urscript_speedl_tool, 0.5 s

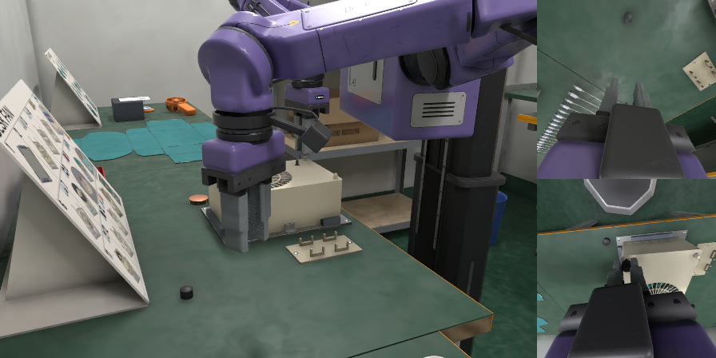R 74 246 925, 0 100 0, 45 1 -89, 17. L -28 246 510, 0 100 0, 61 0 80, 29. Base. Camera 1163, 0 32 95, 100 1 0

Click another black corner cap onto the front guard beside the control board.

speedl(in_tool([-0.001, 0.001, 0.038, 0.00, 0.00, 0.00]), a=5) # right
rq_move(255) # right
speedl(in_tool([0.000, 0.000, 0.000, 0.00, 0.00, 0.00]), a=5) # left
rq_move(175) # left
set_base([0.000, 0.000, 0.000])
